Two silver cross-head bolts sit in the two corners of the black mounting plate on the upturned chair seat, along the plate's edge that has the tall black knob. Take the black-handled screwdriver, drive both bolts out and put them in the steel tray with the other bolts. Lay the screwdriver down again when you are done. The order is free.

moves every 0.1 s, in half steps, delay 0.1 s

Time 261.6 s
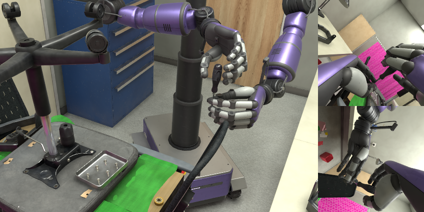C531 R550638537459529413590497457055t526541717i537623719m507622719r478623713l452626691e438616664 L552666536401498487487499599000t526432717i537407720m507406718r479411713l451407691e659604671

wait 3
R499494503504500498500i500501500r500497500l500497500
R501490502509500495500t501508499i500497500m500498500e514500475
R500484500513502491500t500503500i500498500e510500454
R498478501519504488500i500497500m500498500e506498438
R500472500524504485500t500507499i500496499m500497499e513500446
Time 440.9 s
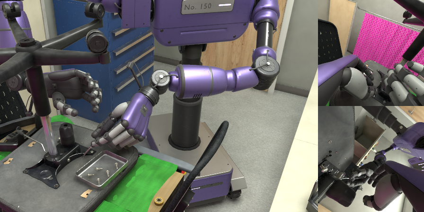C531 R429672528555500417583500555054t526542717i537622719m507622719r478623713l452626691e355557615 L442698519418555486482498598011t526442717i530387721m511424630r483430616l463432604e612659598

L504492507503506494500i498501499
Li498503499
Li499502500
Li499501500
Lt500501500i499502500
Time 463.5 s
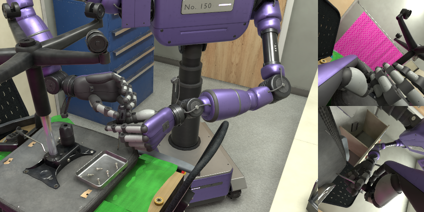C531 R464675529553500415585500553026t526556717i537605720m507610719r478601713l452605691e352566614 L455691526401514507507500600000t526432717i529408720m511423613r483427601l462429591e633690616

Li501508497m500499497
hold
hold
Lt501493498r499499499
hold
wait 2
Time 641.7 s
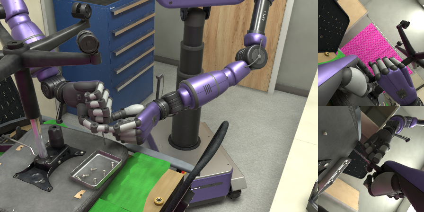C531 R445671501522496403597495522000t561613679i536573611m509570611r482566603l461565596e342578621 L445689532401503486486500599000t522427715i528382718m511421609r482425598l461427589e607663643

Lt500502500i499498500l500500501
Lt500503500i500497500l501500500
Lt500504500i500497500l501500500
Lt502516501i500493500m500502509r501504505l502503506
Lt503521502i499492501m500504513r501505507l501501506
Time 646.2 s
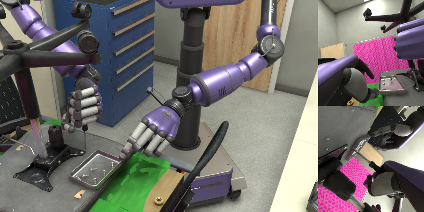C531 R412667501441488420580501440000t561614679i536574611m509570612r482566603l461565596e344596624 L474703497446569452508561579025t526454718i535383719m505424630r483430616l463431604e616644622

R480500509496526502500 L523494458480494467500m498500500e465486494
R483498507498522501500 L521494459480496467500i501500500e461490496
R486498508498518501500 L523494463481496469500e463482490
R490496507498514501500 L522492465482494471500e466466482
R494498506497510499500 L518494474486496478500e468464478
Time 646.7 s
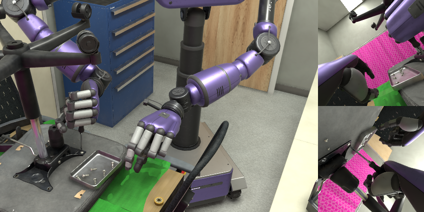C531 R406667503426486434566501425000t561613679i536574611m509570612r482566603l461565596e348607625 L482703485469572438525569568025t526454718i537381720m503424630r483429616l463431604e610639619

R495498503499506498500 L511492483489496483500e473470483
L505494493495498491500
hold
hold
hold
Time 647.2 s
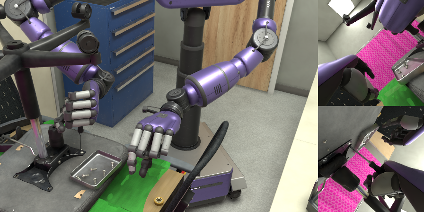C531 R405667503424486437564501423000t561614679i536574611m509570612r482566603l461565596e348609625 L485702481478571433531570564025t526454718i537381720m503424630r483429616l463431604e608635616

R499500503 L501496502r499500500
R497500504499500498500i500499500
R496500502498502496500
R496502502500502496500
hold
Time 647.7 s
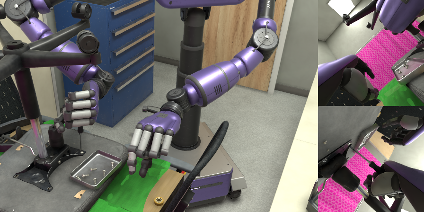C531 R405667503423486438563499422000t561613679i536573611m509570612r482566603l461565596e349610625 L485702481478571433531570564025t526454718i537381720m503424630r482430616l463431604e609635616

R499500503501500497500
R497500504i501500500
R496500502499502498500
R498500501499502498500
hold
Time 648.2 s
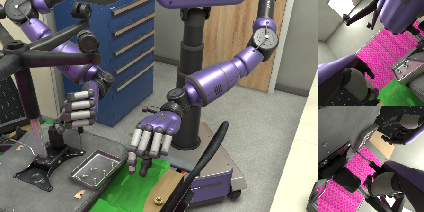C531 R404668503422488438562498422000t561613679i537573611m509570612r482566603l461565596e349611625 L485702481478571433531570564025t526454718i537381720m503424630r482430616l463431604e609635616

Ri500501500
hold
hold
R497498504
Ri499500499
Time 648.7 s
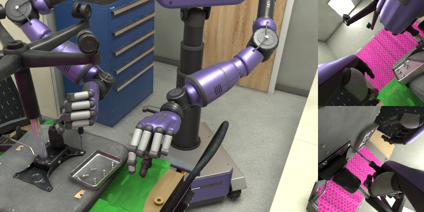C531 R404668503422488438562498422000t561613679i537574611m509570612r482566603l461565596e349611625 L485702481478571433531570564025t526454718i537381720m503424630r482430616l463431604e609635616

R497498504 Lr501500500
hold
R497498504
hold
hold
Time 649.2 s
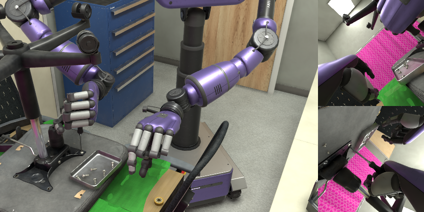C531 R404668504422488438562498422000t561613679i536574611m509570612r482566603l461565596e349610625 L485702481478571433531570564025t526454718i537381720m503424630r483429616l463431604e609635616

Lr499500500
Ri501500500
hold
hold
hold
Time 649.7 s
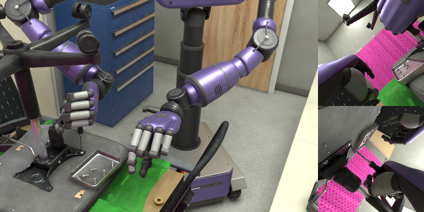C531 R404668504422488438562498422000t561613679i536573611m509570612r482566603l461565596e349610625 L485702481478571433531570564025t526454718i537381720m503424630r482430616l463431604e609635616

hold
R501500502
hold
R501500502
hold
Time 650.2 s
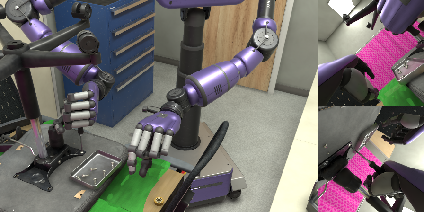C531 R404669503422488439562498422000t561613679i536573611m509570612r482566603l461565596e349611625 L485702481478571433531570564025t526454718i537381720m503424630r482430616l463431604e609635616

hold
R498498501
hold
Ri499500500
hold
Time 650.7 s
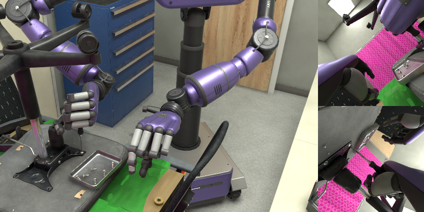C531 R404669503422488438562498422000t561613679i536573611m509570612r482566603l461565596e349611625 L485702481478571433531570564025t526454718i537381720m503424630r482430616l463431604e609635616

hold
R499500503
R499502503
Ri501500500 Lr501500500
hold
R499500503
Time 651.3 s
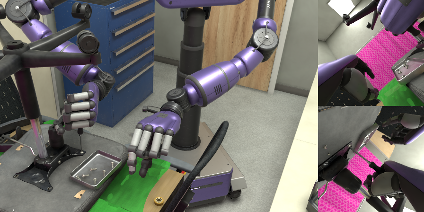C531 R404669503422488438562498422000t561613679i536573611m509570612r482566603l461565596e349611625 L485702481478571433531570564025t526454718i537381720m503424630r483429616l463431604e609635616

hold
Lr499500500
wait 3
R500498500
hold
R502498499
hold
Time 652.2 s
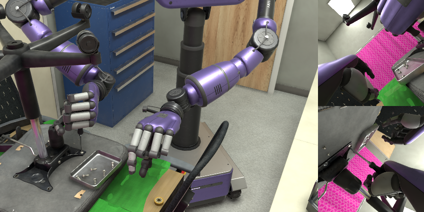C531 R404669503422488438562498422000t561613679i536573611m509570612r482566603l461565596e349612625 L485702481478571433531570564025t526454718i537381720m503424630r482430616l463431604e609635616

hold
R500498500i500500499
hold
R499498503
hold
hold
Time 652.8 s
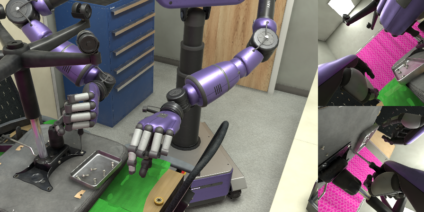C531 R405669502422488439562498422000t561613679i536573611m509570612r482566603l461565596e350612625 L485702481478571433531570564025t526454718i537381720m503424630r482430616l463431604e609635616

hold
R500498500
hold
R500496500
R501496502 Lr501500500
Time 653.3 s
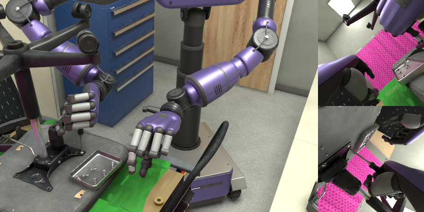C531 R405669502422488438562498422000t561613679i536573611m509570612r482566603l461565596e350612625 L485702481478571433531570564025t526454718i537381720m503424630r482430616l463431604e609635616

R501498502
R501498502
hold
Lr499500500
Ri499500500
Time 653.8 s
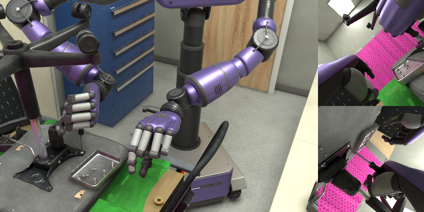C531 R405669502422488438562498422000t561613679i536573611m509570612r482566603l461565596e350613625 L485702481478571433531570564025t526454718i537381720m503424630r483429616l463431604e609635616

hold
hold
R498498501
R500498500i501500500
R499498498
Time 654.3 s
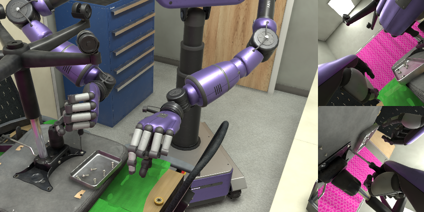C531 R405669502422488438562498422000t561613679i535574611m509570612r482566603l461565596e350613625 L485702481478571433531570564025t526454718i537381720m503424630r482430616l463431604e609635616

hold
hold
R499498503
hold
hold
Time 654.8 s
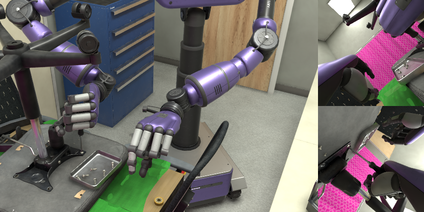C531 R405669501422488438562498422000t561613679i536573611m509570612r482566603l461565596e350613625 L485702481478571433531570564025t526454718i537381720m503424630r482430616l463431604e609635616

hold
R501498502
hold
R501500502
hold
hold
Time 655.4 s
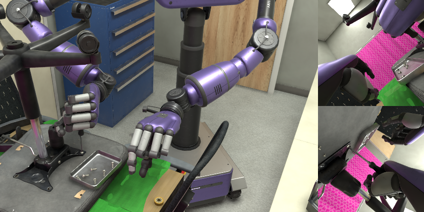C531 R405669501422488439562498422000t561613679i536573611m509570612r482566603l461565596e350614625 L485702481478571433531570564025t526454718i537381720m503424630r482430616l463431604e609635616

hold
R497498506499502498500
R494498510496506497500
R492498515496512497500 Lr501500500
R493498517495514498500
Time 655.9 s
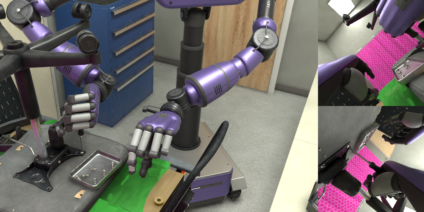C531 R404670502420488441560496420000t561613679i536573611m509570612r482566603l461565596e351616625 L485702481478571433531570564025t526454718i537381720m503424630r482430616l463431604e609635616

R493496517495514498500
R493498517495514498500
R494498514496512497500 Lr499500500
R497500511497508499500
hold
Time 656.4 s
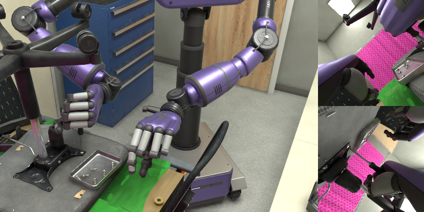C531 R402669507414488451550492414000t561613679i536573611m509570612r482566603l461565596e355623626 L485702481478571433531570564025t526454718i537381720m503424630r482430616l463431604e609635616

hold
R499498503
hold
hold
hold
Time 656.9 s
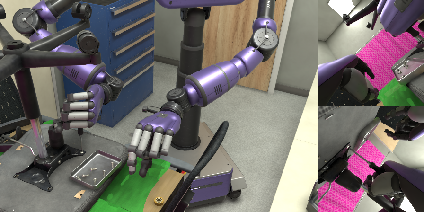C531 R402669507413487452550492414000t561613679i536573611m509570612r482566603l461565596e355624626 L485702481478571433531570564025t526454718i537381720m503424630r482430616l463431604e609635616

hold
R499500503
hold
hold
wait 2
R498500508498508501500
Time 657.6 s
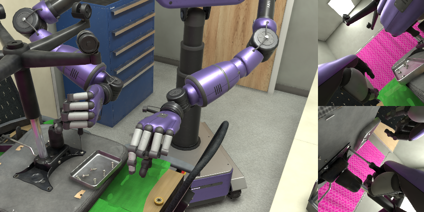C531 R402670507413487452550492414000t561613679i536573611m509570612r482566603l461565596e355624626 L485702481478571433531570564025t526454718i537381720m503424630r482430616l463431604e609635616

R496500514498514501500
R497500511500512500500
hold
R499498503m500500501
R499498503498500501500
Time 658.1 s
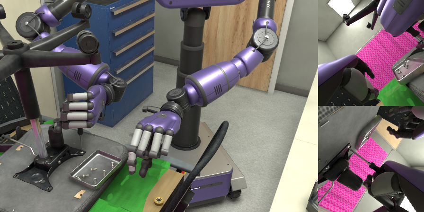C531 R402670509410488458543492410000t561613679i536573611m509570612r482566603l461565596e358628626 L485702481478571433531570564025t526454718i537381720m503424630r482430616l463431604e609635616

hold
R498498505498504501500
R497498511498512501500
R499498512498512501500 Lr501500500
Rm500500499
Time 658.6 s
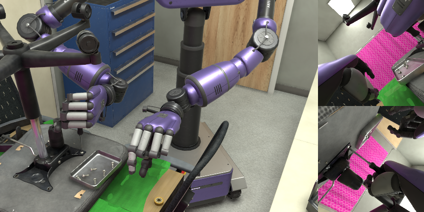C531 R401670510408487463539491408000t561613679i536573611m509570612r482566603l461565596e360632626 L485702481478571433531570564025t526454718i537381720m503424630r482430616l463431604e609635616

R500498504500502500500
hold
Lr499500500
hold
R499500503499500503500
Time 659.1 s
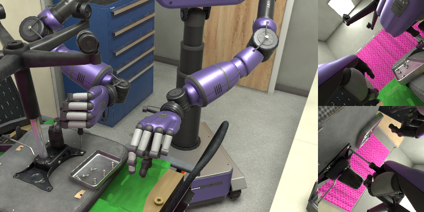C531 R401670511407487464537491408000t561613679i536573611m509570612r482566603l461565596e361633626 L485702481478571433531570564025t526454718i537381720m503424630r482430616l463431604e609635616

hold
hold
R498500501500498500500
R500500496500490500500e498490488
R502500490500484500500
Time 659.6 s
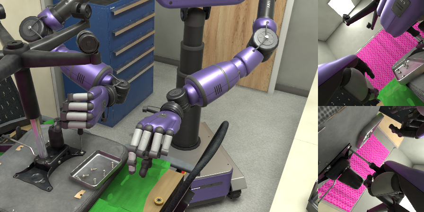C531 R402670510409487462540491409000t561613679i536573611m509570612r482566603l461565596e360631626 L485702481478571433531570564025t526454718i537381720m503424630r482430616l463431604e609635616

R501498493500488500500
R499498498500494500500
hold
hold
hold
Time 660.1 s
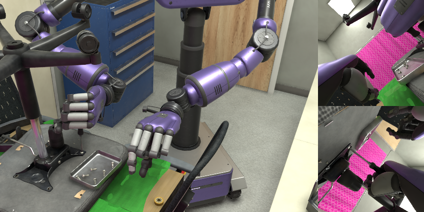C531 R402670508411487456545491411000t561613679i536573611m509570612r482566603l461565596e357627626 L485702481478571433531570564025t526454718i537381720m503424630r482430616l463431604e609635616

Ri500499500m500500501
R499500503
hold
hold
R499500503m500500499
hold
Ri500501500
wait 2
R499498503499500503500
R500498504500500504500
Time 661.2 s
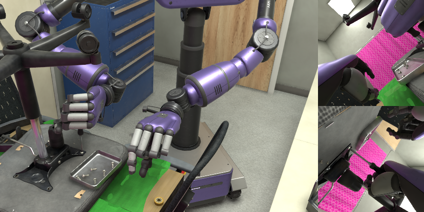C531 R402671508411487456545491411000t561613679i536573611m509570612r482566603l461565596e357628626 L485702481478571433531570564025t526454718i537381720m503424630r482430616l463431604e609635616

R502496504503500505500
R502496504506500506500
R499496503506500506500 Lr501500500
R499496503506500506500
R499494503506500508500
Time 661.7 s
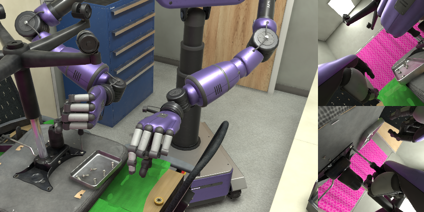C531 R402670509412484456545497411000t561613679i536574611m509570612r482566603l461565596e357626625 L485702481478571433531570564025t526454718i537381720m503424630r483430616l463431604e609635616

R502494504506500508500
R502494504506500508500 Lr499500500
R500496504508500507500
R499496503506500506500
R499494503505500504500
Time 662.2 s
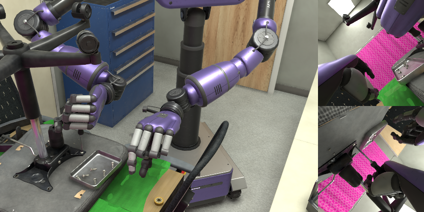C531 R403669509413481455545506411000t561613679i536574611m509570612r482566603l461565596e356625625 L485702481478571433531570564025t526454718i537381720m503424630r482430616l463431604e609635616

Ri500499500
hold
hold
R499500503501500502500
R499500503502500504500
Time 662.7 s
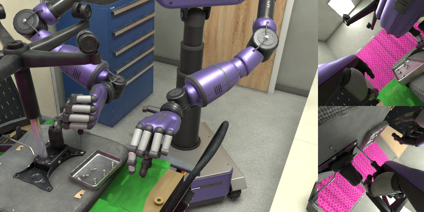C531 R403668509413480455544508411000t561613679i536573611m509570612r482566603l461565596e356625625 L485702481478571433531570564025t526454718i537381720m503424630r482430616l463431604e609635616

R500500504503500505500i500500499
R500498504505500504500
R499498503506498506500m500501500
R499498503506498508500
R499498503506500506500
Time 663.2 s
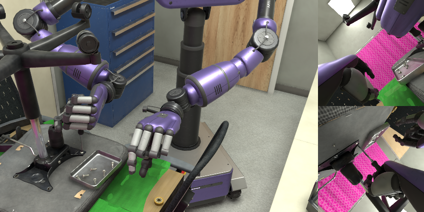C531 R403668509414479454544513411000t561613679i536573611m510570612r482566603l461565596e356624624 L485702481478571433531570564025t526454718i537381720m503424630r482430616l463431604e609635616

R498498505506500506500
hold
hold
hold
R500498504502496508500m500502499
R500498504503496510500m500503499
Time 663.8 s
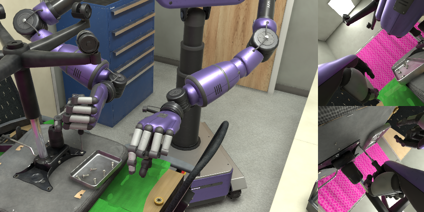C531 R403668509414479455543515411000t561613679i536573611m510569612r482566603l461565596e356624624 L485702481478571433531570564025t526454718i537381720m503424630r482430616l463431604e609635616

R498500505506496511500
R496502505507498512500
R494504506507496512500
R494504506509496513500m499504499
hold
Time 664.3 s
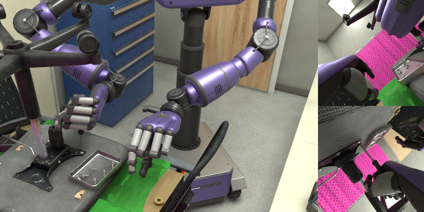C531 R403667509415476453543518412000t561613679i536573611m510569613r482566603l461565596e356623624 L485702481478571433531570564025t526454718i537381720m503424630r482430616l463431604e609635616

hold
Rm499505498
hold
hold
R495506507507494517500m498505497
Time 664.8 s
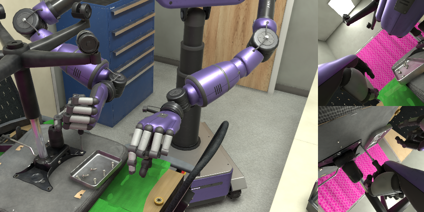C531 R403667509414477454543518411000t561613679i536573611m510569613r482566603l461565596e356624624 L485702481478571433531570564025t526454718i537381720m503424630r482430616l463431604e609635616

R493506508509494520500m498506497
R491508509511494521500
R490510507512492523500 L499498503
R490510507514492526500
R490512510515492528500m499507496
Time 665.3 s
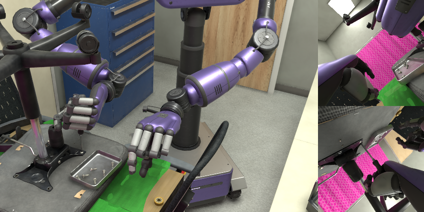C531 R403667509415476453543521412000t561614679i536574611m509569613r482566603l461565596e355623624 L485702481478571433531570564025t526454718i537381720m503424630r482430616l463431604e609635616

hold
Rm499508496
Rm499509496
hold
R490510510
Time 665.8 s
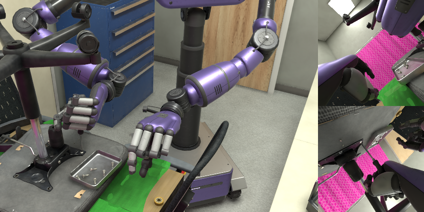C531 R403667509415476454542521412000t561614679i536574611m510568613r482566603l461565596e355623624 L485702481478571433531570564025t526454718i537381720m503424630r482430616l463431604e609635616

R489510513512486530500m499510496
R487510514511482533500
R485512510512478535500m498511495
R486514503514476535500i500499498
R489514497515468537500
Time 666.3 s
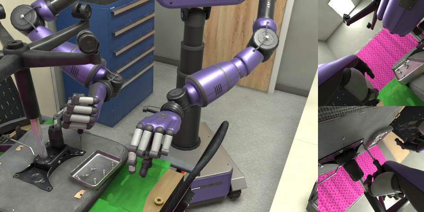C531 R403667509419474448548520415000t561614679i536574612m510568613r482566603l461565596e353619625 L485702481478571433531570564025t526454718i537381720m503424630r482430616l463431604e609635616

R489514492515462537500m498512495
R490514490514458538500
R492514486512454539500
R494516485512452539500
R493516488512454539500
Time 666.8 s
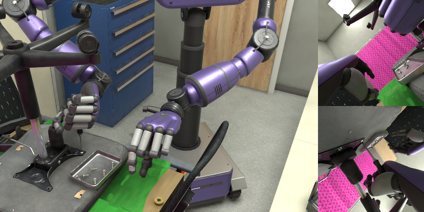C531 R407667502436474428569520431000t561614679i536574612m509568613r482566603l461565596e346601624 L485702481478571433531570564025t526454718i537381720m503424630r482430616l463431604e609635616

R490516494509466538500i500498497
hold
hold
hold
hold
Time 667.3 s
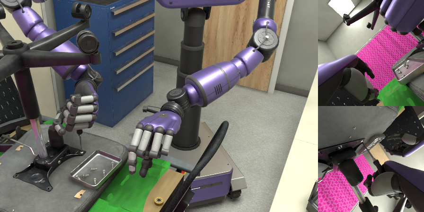C531 R408667500441476423574522437000t561614679i536574611m509568612r482566603l461565596e344595623 L485702481478571433531570564025t526454718i537381720m503424630r482430616l463431604e609635616

R488512504501476545500
R493510499500468547500
R493510495499460546500
R494512489500454543500m498513496
R498514488500450543500
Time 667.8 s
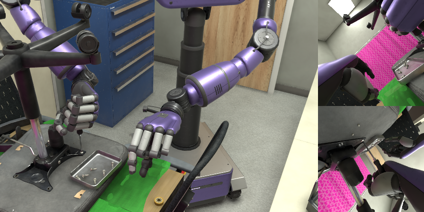C531 R411666498454472416582523448000t561614679i536573611m509568612r482566603l461565596e343590622 L485702481478571433531570564025t526454718i537381720m503424630r482430616l463431604e609635616

R501516488500450543500
R501516488499448541500
R499516489497450540500i500498496m499513497
R494516494495460541500
Rm500514497
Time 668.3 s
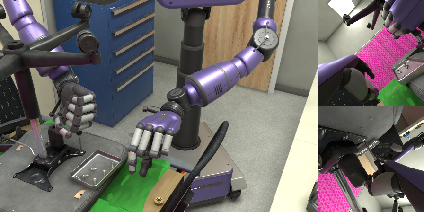C531 R416667493477474406592524471000t561614679i536573611m509567612r482566603l461565596e342580621 L485702481478571433531570564025t526454718i537381720m503424630r482430616l463431604e609635616

R487514505m500514497
hold
Rm499514498
hold
R488512507487476539500
R489512508483476541500
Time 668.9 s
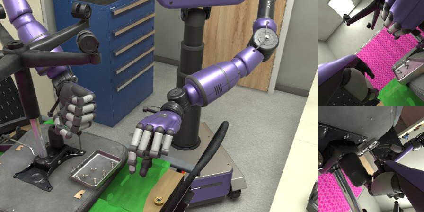C531 R416667493477475406592525470000t561614679i536573611m510567613r482566603l461565596e342579621 L485702481478571433531570564025t526454718i537381720m503424630r482430616l463431604e609635616

R489512508484476542500
R486514508484478542500m499514498
R482514505482478543500
hold
R482516505483478541500m500516498
